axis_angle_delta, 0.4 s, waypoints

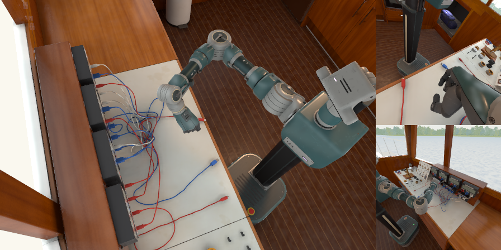R 319 -369 934, -13 -15 -98, -16 98 -13, 12, tips 18 28 107, 17 66 108, 7 44 74, -10 40 66, -21 39 60. Base. Camera 740 -7 1985, -35 -30 -89, -77 64 8

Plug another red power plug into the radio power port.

position: -6.1 -2.7 -4.0; rotation: 0.26 0.34 -0.90 43.8; gripper: 1.2; thumb: 0.0 0.0 0.0; index: 0.0 0.0 0.0; middle: 0.0 0.0 0.0; ring: 0.0 0.0 -0.1; little: 0.0 0.0 0.0
base: 0.0 0.0 0.0
